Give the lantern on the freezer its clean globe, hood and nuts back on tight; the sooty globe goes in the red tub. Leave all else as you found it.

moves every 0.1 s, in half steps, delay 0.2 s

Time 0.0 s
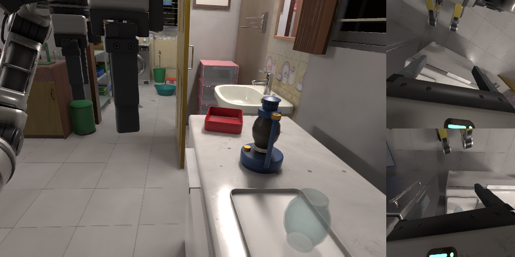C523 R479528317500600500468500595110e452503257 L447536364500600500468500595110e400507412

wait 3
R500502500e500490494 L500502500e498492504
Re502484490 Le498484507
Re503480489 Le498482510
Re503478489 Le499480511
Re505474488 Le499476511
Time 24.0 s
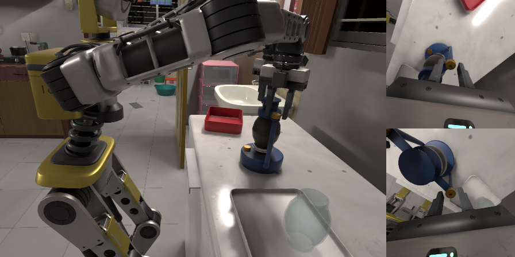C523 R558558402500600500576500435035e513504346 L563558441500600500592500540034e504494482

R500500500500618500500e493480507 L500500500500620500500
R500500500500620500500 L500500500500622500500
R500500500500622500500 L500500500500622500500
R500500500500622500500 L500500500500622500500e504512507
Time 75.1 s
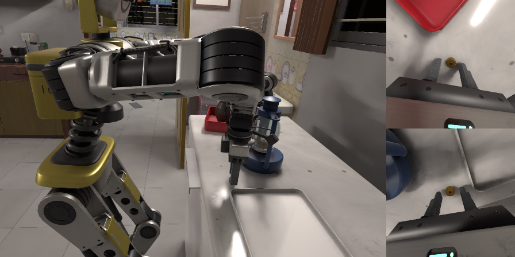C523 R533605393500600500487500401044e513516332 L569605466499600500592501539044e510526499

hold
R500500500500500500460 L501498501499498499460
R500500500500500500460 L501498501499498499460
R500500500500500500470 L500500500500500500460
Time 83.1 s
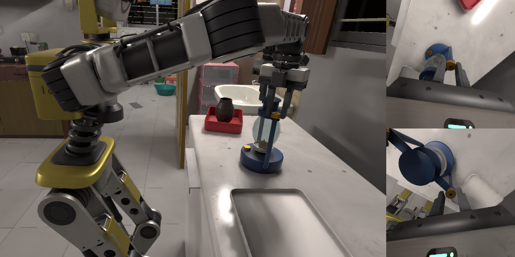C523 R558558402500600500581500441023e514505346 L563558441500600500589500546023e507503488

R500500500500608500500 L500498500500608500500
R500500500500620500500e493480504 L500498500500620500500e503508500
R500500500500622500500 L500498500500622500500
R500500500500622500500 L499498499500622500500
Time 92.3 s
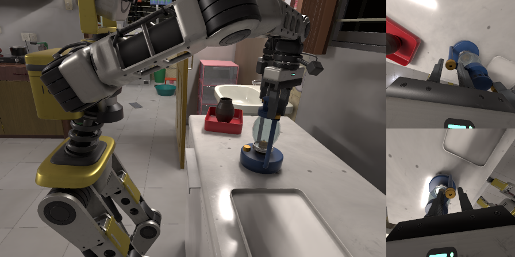C523 R558558402500600500438500422034e512500347 L563559441500600500542500409034e509507489

R500500500500378500500 L499500499500378500500
R500500500500378500500 L500500500500378500500
R500500500501378499500 L500500500500378500500
R500500500501382499500 L500500500500382500500
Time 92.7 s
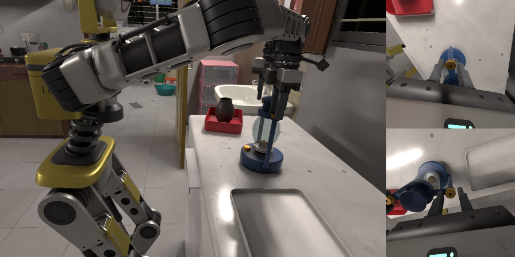C523 R558558402500600500511500401034e513502346 L563559441500600500594500466034e508506488

R500502500500404500500 L499500499500402500500
R500500500499434499466e501502501 L500498500500434500466
R500500500500486500500 L500500500500486500500
R500500500500538500500 L500500500500538500500
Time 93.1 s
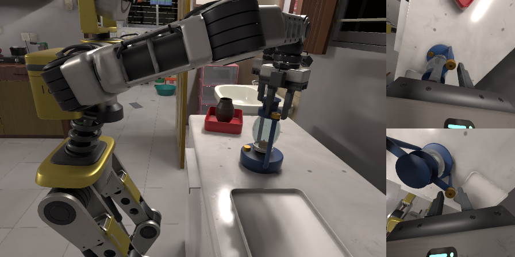C523 R558558402500600500577500436034e514506345 L563559441500600500591500541034e508503488

R500500500500582500500 L500500500500582500500
R500500500500608500500 L500500500500608500500
R500500500500620500500 L500500500500620500500
R500500500500622500500e493478507 L500500500500622500500
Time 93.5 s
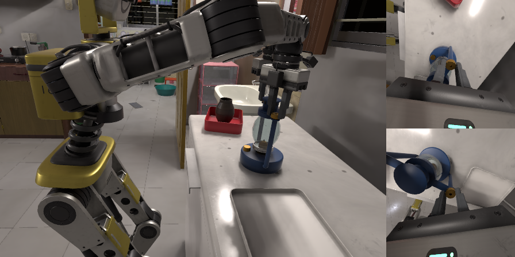C523 R558558402500600500551500414024e513505345 L563559441500600500600500507023e508504488

R500500500500622500500 L500500500500622500500
R500500500500622500500 L500500500500622500500
R500500500500622500500 L500500500500622500500e501506501
R500500500500622500500 L500500500500622500500
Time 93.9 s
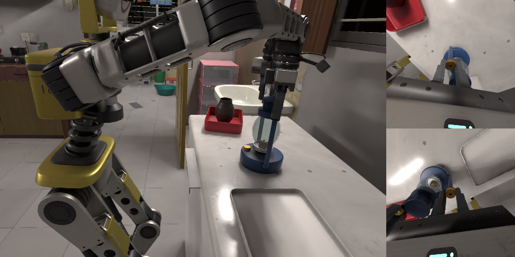C523 R558558402500600500465500406024e512501347 L563559441500600500568500427023e509507489

R500500500500622500500 L500500500500622500500
R500500500500622500500e488476511 L500500500500622500500
R499500499500622500500 L500500500500624500500
R499500499500618500500 L500500500500618500500
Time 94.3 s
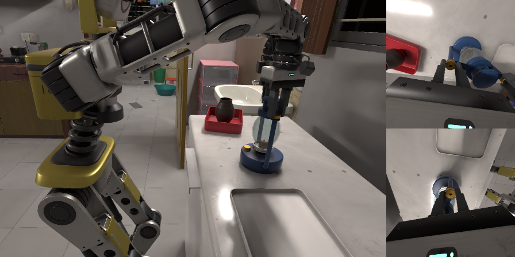C523 R558559402500600500402500480024e510496349 L563559441500600500475500403023e510509489

R499500499500598500500 L500500500500598500500
R499500499500566500510 L500500500500566500511
R499500499500514500500 L500500500500514500500
R500500500500462500500 L500500500500462500500
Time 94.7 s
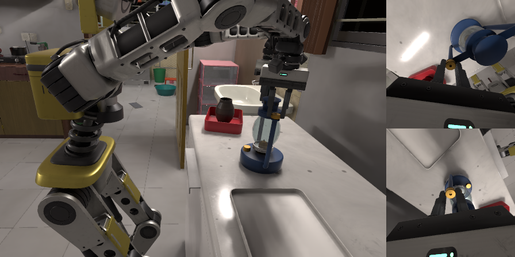C523 R558559402500600500412500548034e508493351 L563559441500600500418500443032e510511489

R500500500500418500500 L500500500500418500500
R500500500500392500500 L500500500500392500500
R500500500500380500500 L500500500500380500500e496484498
R500500500500378500500 L500500500500378500500
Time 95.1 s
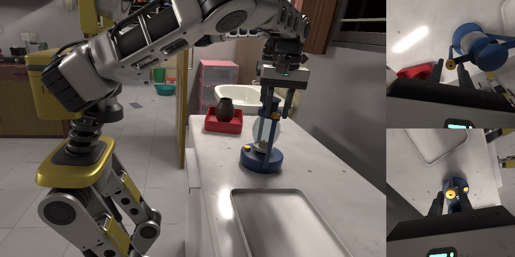C523 R558558402500600500400500500034e510495349 L563559441500600500456500410034e510511489

R500500500500378500500 L500498500500378500500
R500500500500378500500 L500500500500378500500
R500500500500378500500 L500500500500378500500
R500500500500378500500e503514495 L499500499500378500500
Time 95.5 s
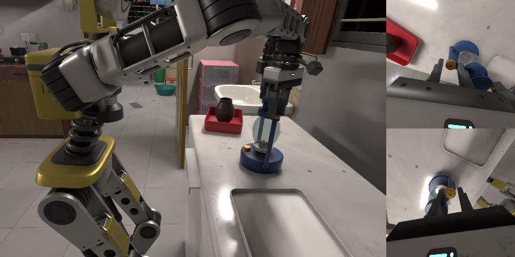C523 R558558402500600500438500422034e512500347 L563559441500600500542500409034e509508489

R500500500500378500500 L500500500500378500500
R500500500500378500500 L500500500500378500500
R500500500500378500500 L500500500500378500500e495480494
R500500500500382500500 L500500500500382500500
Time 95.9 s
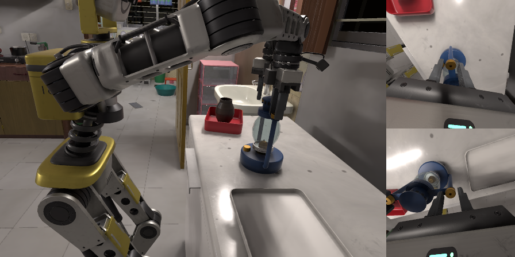C523 R558558402500600499522500402034e513503346 L563559441500600500597500477034e508506488

R500500500500402500500 L500498500500404500500
R500500500500430500500 L500500500500430500500
R500500500501462501500 L500500500500462500500
L500500500500486500500
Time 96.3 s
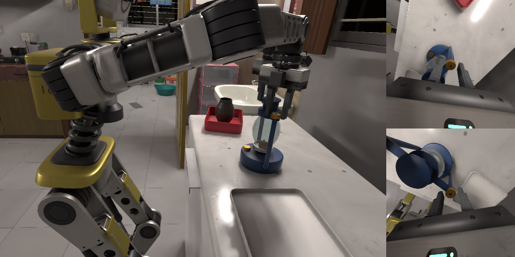C523 R558558402500600499581500441034e514506345 L563559441500600500589500546034e507502487

hold
hold
R500500500499524499466 L500500500500526500466
R500500500499554499500 L500500500500554500500
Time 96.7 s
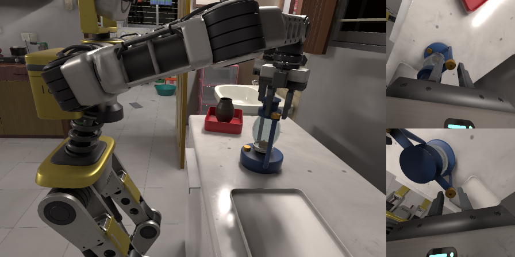C523 R558558402499600500584500445034e514507345 L563559441500600500586500551034e507502487

R501500501500586500500e494486503 L500500500500586500500
R501500501500608500500 L500500500500608500500
R501500501500620500500 L500500500500620500500
R500500500500622500500 L500500500500622500500
